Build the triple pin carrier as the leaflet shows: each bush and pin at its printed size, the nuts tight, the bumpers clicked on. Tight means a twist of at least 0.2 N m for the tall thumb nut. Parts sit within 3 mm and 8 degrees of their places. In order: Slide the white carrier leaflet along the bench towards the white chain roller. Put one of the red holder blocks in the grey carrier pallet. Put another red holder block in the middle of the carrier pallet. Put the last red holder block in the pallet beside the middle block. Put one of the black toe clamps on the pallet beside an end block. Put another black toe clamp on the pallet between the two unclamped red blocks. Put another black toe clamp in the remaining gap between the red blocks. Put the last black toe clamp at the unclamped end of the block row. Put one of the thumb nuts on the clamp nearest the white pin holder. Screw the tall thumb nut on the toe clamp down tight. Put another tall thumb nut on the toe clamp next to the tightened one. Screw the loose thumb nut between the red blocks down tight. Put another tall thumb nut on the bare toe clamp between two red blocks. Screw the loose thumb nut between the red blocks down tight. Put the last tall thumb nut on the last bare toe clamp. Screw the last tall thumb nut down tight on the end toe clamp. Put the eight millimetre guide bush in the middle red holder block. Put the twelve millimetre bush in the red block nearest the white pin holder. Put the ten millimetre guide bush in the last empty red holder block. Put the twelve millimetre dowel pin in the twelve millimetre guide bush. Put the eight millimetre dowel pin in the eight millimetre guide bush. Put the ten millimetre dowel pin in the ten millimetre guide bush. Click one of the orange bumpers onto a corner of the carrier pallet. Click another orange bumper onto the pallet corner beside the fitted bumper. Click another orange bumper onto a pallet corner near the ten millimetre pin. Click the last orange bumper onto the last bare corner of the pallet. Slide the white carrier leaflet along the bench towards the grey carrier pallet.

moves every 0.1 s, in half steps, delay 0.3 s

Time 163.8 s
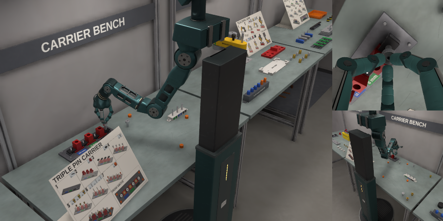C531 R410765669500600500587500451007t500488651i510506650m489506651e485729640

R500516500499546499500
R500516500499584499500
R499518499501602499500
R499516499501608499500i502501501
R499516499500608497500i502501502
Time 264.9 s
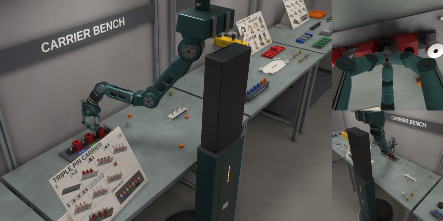C531 R398767654501600499600499507014t500484652i512507652m486508653e479714638

R496504502499388501500
R496510502499388501500
R497514500499448501500t500499501
R497518500500540500500t500498501
R499520501500596500500m500500499
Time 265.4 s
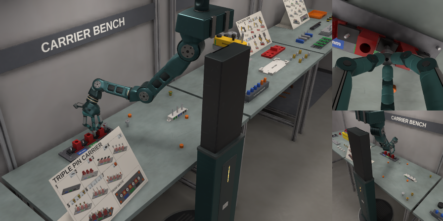C531 R398767654501600500559499581013t500486652i513507652m487508653e468703646

R500520500500612500500m500500499
R497518500501614499500m500500501
R497514500501610499500t500497502i501500501m500500501
R499508501501566501500
R499502501501482501500t500496502
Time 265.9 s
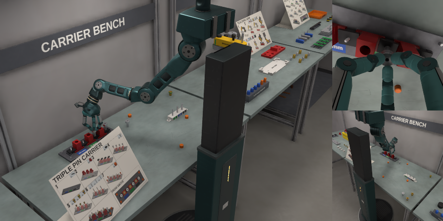C531 R398767654500600499586500550013t500486652i513507652m486508652e475710642

R499500501501418499500
R497500503500392500500t500496502
R497502500499388501500
R497508500499388501500
R499512501499422501500
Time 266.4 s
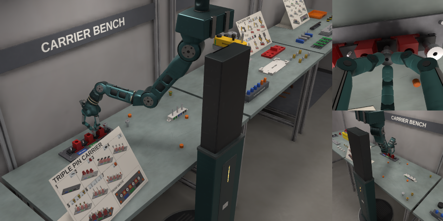C531 R398767654501600500594499533014t500485652i514508653m486508653e477712640

R499516501500510500500
R499518501501584499500t500500499i499500500
R500518500501612499500m501499500
R500518500500614500500t500501499
R500514500501610501500
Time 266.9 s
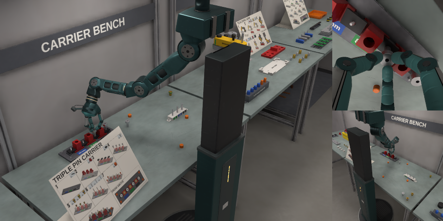C531 R398768654500600500554500584016t500483654i513508652m486508652e469704646

R499508499501586501500t500502500
R499502499501508501500
R499498501501432501500t500502500
R499498501501398501500t500502499m501499500
R499500501500390503500t500502499
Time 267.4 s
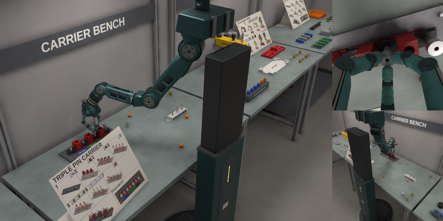C531 R398768653501600499600499504016t500483653i514508652m486508652e479714638

R499506501499386501500m500500501
R497512500499402501500m499500500
R497516500499484501500
R499520501500568500500
R500520500501606499500
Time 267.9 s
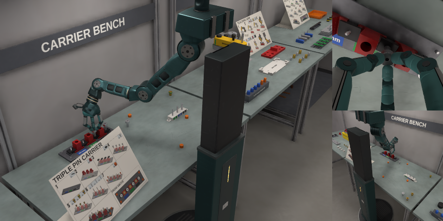C531 R398767654500600500560500580013t500485652i513508653m487507652e471706645

R500520500500614497500t500499501m500500501
R500516500500612497500
R499512499501602499500
R499506499501534501500
R500500500501450501500t500498501i501500500
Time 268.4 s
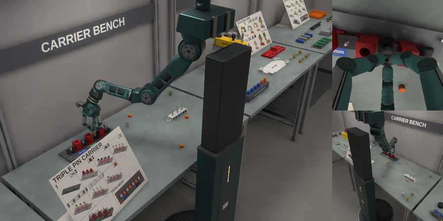C531 R398768654500600499590500543013t500486652i513507652m487508652e476711642

R499500501501404501500
R497500503499390501500t500498501
R499504501499386501500
R497510500499390501500
R497514500499456501500
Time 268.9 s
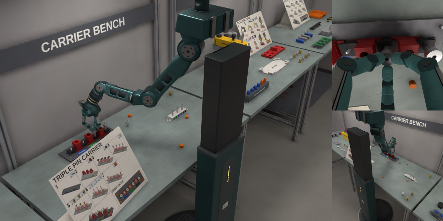C531 R398767654501600500586499550014t500485652i513508652m487508653e474710643

R499518501500548500500
R500520500501600499500
R500520500501612499500
R500516500501612499500
R499512499501608499500
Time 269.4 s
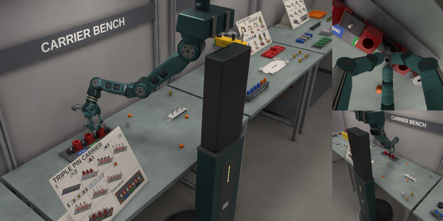C531 R398768654500600499560501580014t500485653i513508652m486508652e470705646

R497508500501558501500i499500501
R499502501501474501500
R499498501501414501500
R499500501501392501500
R497504500500388503500
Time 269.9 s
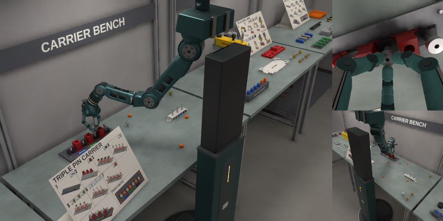C531 R398768653501600499600499505014t500485652i514508652m487508652e479714638

R497510500499386501500i500500499
R497514500499430501500t500499500
R499518501500522500500
R500520500501588499500
R499520499501612499500
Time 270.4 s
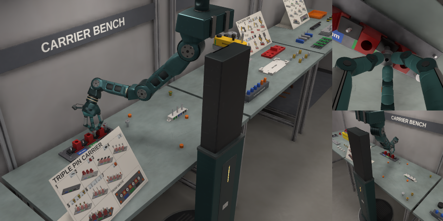C531 R398767654500600500553500585014t500484653i513508653m486508653e469704646

R499518499500614500500
R499514499500610500500m501499501
R497510500501594501500t500500501
R497510500501552501500
R497510500501518501500
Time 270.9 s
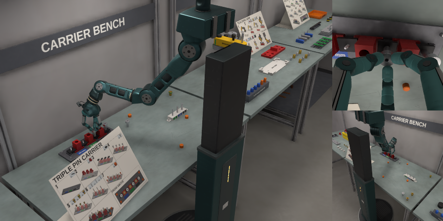C531 R398768654501600499594500535015t500484652i513508652m486508652e477712641

hold
Ri499499500
R496510502503488500500
R497504500503446500500
R499500501500410500500i499499500
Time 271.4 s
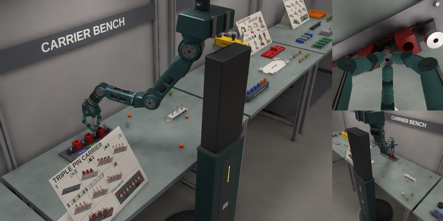C531 R398768653500600499600500492014t500485653i514508652m487508653e479714637

R497500503500394500500t500500499
R497502503499388501500
R499508501499386501500
R499512501499408501500
R499516501499492501500
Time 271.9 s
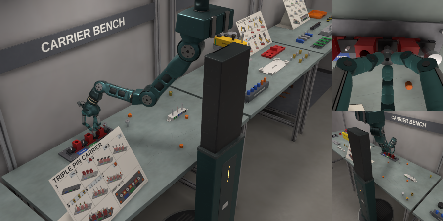C531 R398767653501600500587499549014t500485653i513507653m487507653e476711642

R499520501500574500500
R500520500501610499500
R500520500501614499500t500500501i501501501m501500500
R500516500500610500500
R499512499500598500500
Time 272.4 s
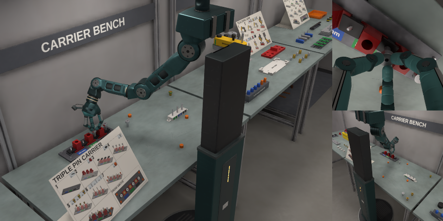C531 R398768654500600500566500575013t500485652i512507652m486508652e471706645

R499506499501526501500
R500500500501442501500i502501501
R499500501501400501500
R497500503499390501500
R499506501499388501500i499500500
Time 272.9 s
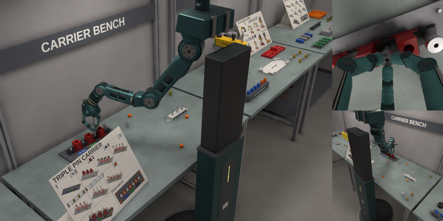C531 R398767653501600500599499515013t500485653i513507652m487508652e478713640

R497512500499394501500
R500516500499464501500
R500520500500554500500
R500520500501602499500t500498501
R500520500501614499500
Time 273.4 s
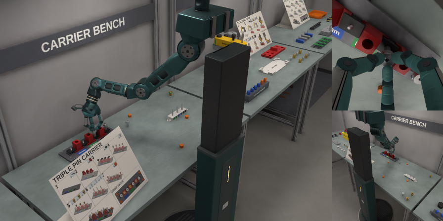C531 R398767654500600500548500588014t500486652i514508653m487508652e468703647

R500518500501612499500i500500499
R500514500501608499500m500500501
R499508499500552500500t500497501
R499502499501464501500
R499500501501410501500
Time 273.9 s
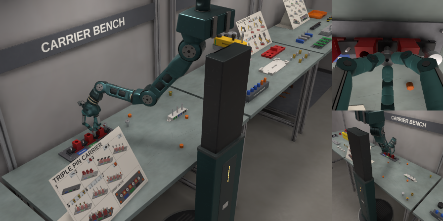C531 R398768654501600499598500518014t500486652i513508652m487508652e479713638

R497500503501392501500i500500501
R497502503500388503500
R497508503499386501500
R499514501499438501500t500501500
R499518501500530500500
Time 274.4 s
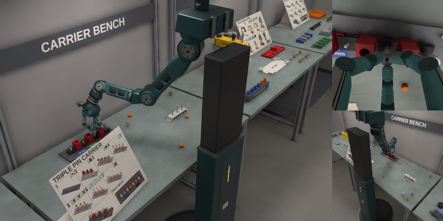C531 R398768653501600500583499556015t500483653i514508652m487508653e475710642

R499520501501592499500
R500520500501614499500t500501500
R500518500500614500500
R500514500500610500500
R497508500500574500500t500497499i505503501m497502501
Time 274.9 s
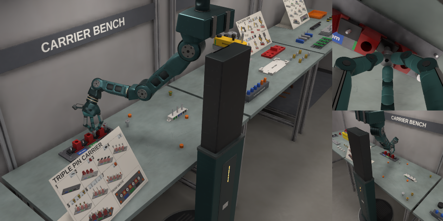C531 R398768654500600500579500561015t500483653i513507652m486508652e475710642

R497502500501492501500t500491499i510506501m492505501
R499498501501426501500t500490499i511506500m490506500
R497494503500402503500t500492500m493504500
R499496501500398503500t500499501i501501500m498501500
R499498501500398503500t500502500m501499500
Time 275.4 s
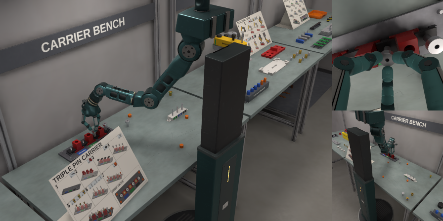C531 R398768653501600499599499512022t500480652i517510653m484509653e479714639

R497498500499404501500i498499500
R496502502499418501500t500501500
R497508503500430500500
R499510501500442500500
R500512500500468500500
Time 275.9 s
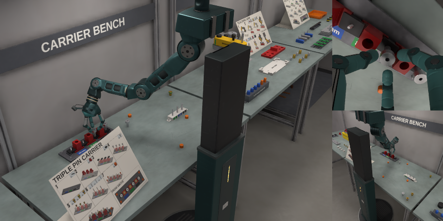C531 R398768653500600500548500587034t500475652i522513653m478512653e468703646

R501516499t500504500i497498500m503498500
R503512500t500504498i496498498m505497498
R501510501t500509497i489494495m512493495
Rt500515493i481489490m520489489
R499502501500500500500t500518491i478487487m522487486
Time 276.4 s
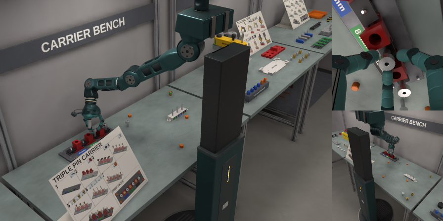C531 R398770653500600499509501600029t500477652i520512652m480511653e457688651

Rt500519490i477487486m524486484
R499502501500506500500t500520490i476486485m525485483
R499502501500524500500
R499500501500538500500
R500500500500544500500i477487485
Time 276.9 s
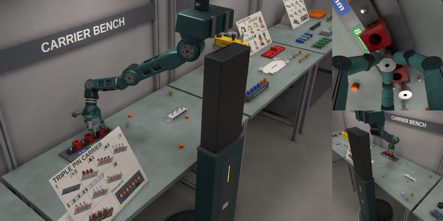C531 R398771653500600499509501600020t500481651i516509650m484509651e457688651

R499502501500552500500
R499502501501570501500
R499502501503584500500
R499502501500588500500
R499502501500588500500
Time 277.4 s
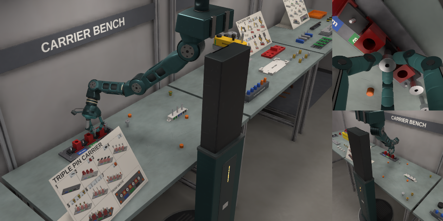C531 R398771653500600499542501591020t500482651i516509650m484509651e466701648

R499502501501588501500
R499500501501574501500
R499500501500538500500
R499500501500510500500
hold
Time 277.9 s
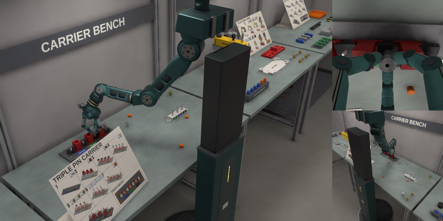C531 R398771653500600500597500524020t500482651i516509650m484509651e479714639

R499500501
R499500501500508500500
R499500501501528499500
R499500501501534499500
R499500501500520500500
